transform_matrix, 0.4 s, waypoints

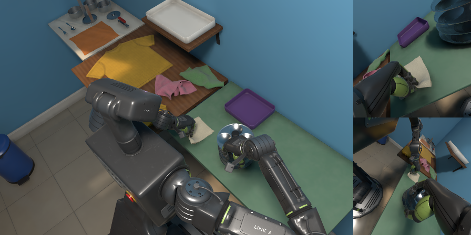R 279 -155 223, -1 -1 -100, 16 99 -1, 41, tips 15 19 124, 24 75 125, 6 74 126, -10 40 66, -21 39 60. L 339 172 22, 0 0 -100, -100 5 0, 0, tips 12 -37 125, 24 -46 124, 7 -51 126, -10 -43 56, -22 -42 51. Base. Camera -121 -529 1182, 33 55 -77, 72 -67 -18
right matrix: -0.987 0.158 -0.006 0.279 0.159 0.987 -0.011 -0.155 0.004 -0.011 -1.000 0.223; gripper: 0.041; thumb: 0.015 0.019 0.124; index: 0.024 0.075 0.125; middle: 0.006 0.074 0.126; ring: -0.010 0.040 0.066; little: -0.021 0.039 0.060
left matrix: -0.052 -0.999 -0.004 0.339 -0.999 0.052 -0.003 0.172 0.003 0.004 -1.000 0.022; gripper: 0.000; thumb: 0.012 -0.037 0.125; index: 0.024 -0.046 0.124; middle: 0.007 -0.051 0.126; ring: -0.010 -0.043 0.056; little: -0.022 -0.042 0.051
base: 0.000 0.000 0.000

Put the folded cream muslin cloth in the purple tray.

right matrix: -0.987 0.158 -0.006 0.280 0.159 0.987 -0.011 -0.155 0.004 -0.012 -1.000 0.223; index: 0.023 0.074 0.125
left matrix: -0.052 -0.999 -0.003 0.345 -0.999 0.052 -0.003 0.172 0.003 0.002 -1.000 0.036; thumb: 0.020 -0.079 0.103; index: 0.017 -0.030 0.115; middle: 0.004 -0.030 0.113; little: -0.021 -0.041 0.051
